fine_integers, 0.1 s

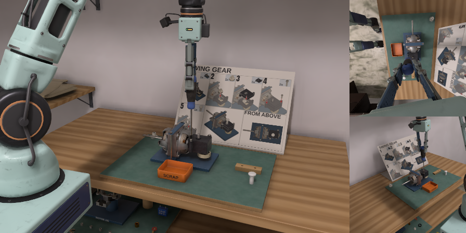R 506 -208 289, -1 0 -100, 99 14 -1, 31. Base. Camera -453 -464 533, 90 29 -34, 30 -95 0
50580,-20820,28920,-20508,-23718,154,3063,0,0,0

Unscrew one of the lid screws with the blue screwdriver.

50548,-20799,29070,-20374,-23762,145,148,-12,5,0
